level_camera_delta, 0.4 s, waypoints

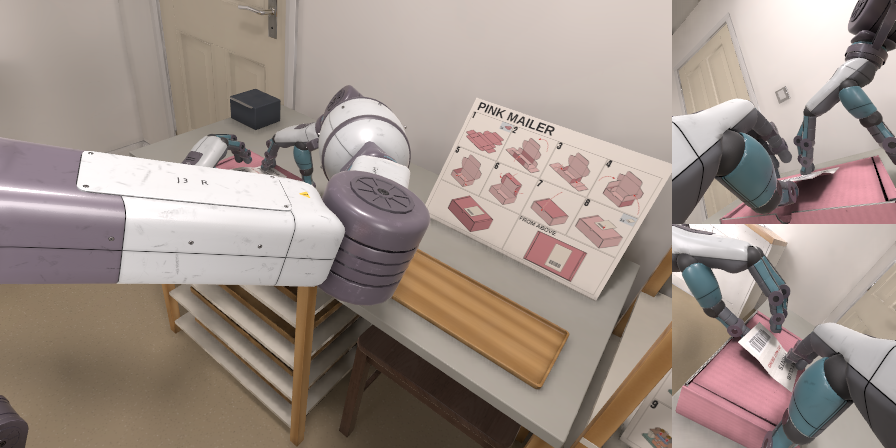R -62 559 904, -10 99 8, -75 -13 65, 119, tips 22 -14 152, 30 129 154, 6 130 154. L -170 533 888, 45 59 67, -11 78 -61, 27, tips 22 -33 153, 30 -81 154, 6 -81 154. Base. Camera 641, 5 60 80, 100 -9 0

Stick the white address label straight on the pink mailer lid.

R500500500t500500500i500500500m500500500 L504500495500492500501t500501500i500500500m500500500 B500500500
